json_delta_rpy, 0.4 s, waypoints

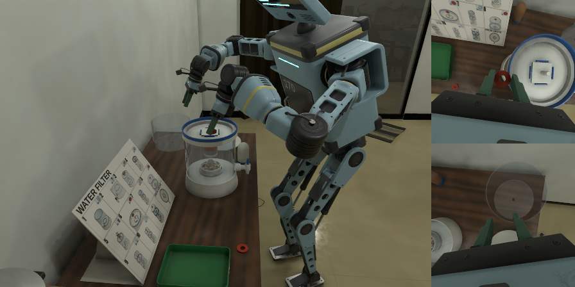R 511 -373 242, 42 -2 -91, -2 -100 1, 41. L 501 139 318, 36 -18 -91, -43 -90 1, 34. Base. Camera 720 1090 761, -21 -86 -46, -97 25 -3

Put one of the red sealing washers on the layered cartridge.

{"right": {"position": {"x": 8.7, "y": -96.7, "z": -32.6}, "rotation": {"roll": 0.1, "pitch": -2.3, "yaw": -11.3}, "grip": 0.40}, "left": {"position": {"x": -13.5, "y": -99.4, "z": -6.6}, "rotation": {"roll": -0.7, "pitch": -0.9, "yaw": -9.3}, "grip": 0.29}}
